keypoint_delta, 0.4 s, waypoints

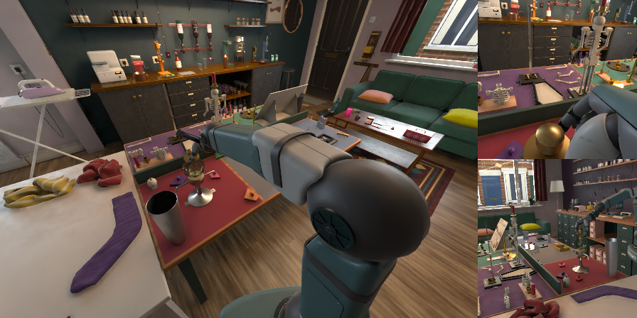R -184 392 521, -58 81 5, 9 0 100, 18, tips 12 22 124, 17 66 124, 7 44 67. Camera 1455, 0 62 78, 100 0 0

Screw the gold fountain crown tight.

R514519493472475537473475502t505525493i502480493m500500500
